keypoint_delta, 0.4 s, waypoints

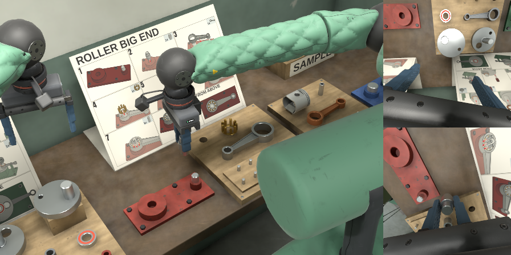R -61 798 876, 0 100 0, -41 0 91, 27. L -340 660 772, -5 100 0, -94 -5 -33, 110. Camera 1743, -3 65 76, 100 5 0

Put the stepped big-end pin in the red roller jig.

R454495421477501523522501476 L499501500500500499500500499
